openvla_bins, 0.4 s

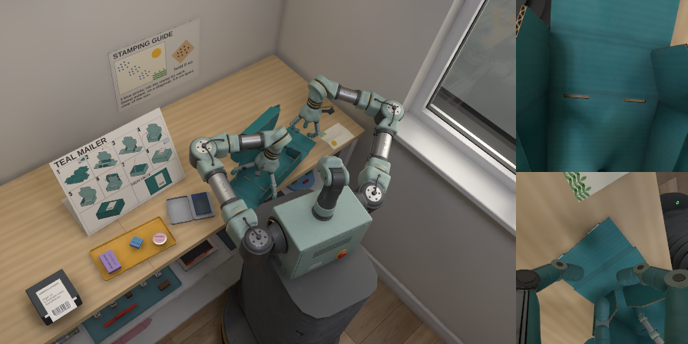R 189 -167 1966, -20 65 73, -26 68 -68, 42, tips 0 -33 136, 24 14 132, -23 14 132. L 3 33 1858, -30 65 70, -95 -19 -24, 142, tips 0 108 128, 96 -55 128, -96 -55 128. Base. Camera 2360, 11 -60 -79

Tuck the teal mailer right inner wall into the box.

130 130 152 119 161 160 72 128 130 127 128 128 127 128 128 127 128 128 128 128 128 128 255 128 128 128 128 128 128 128 128 128 128 128 128
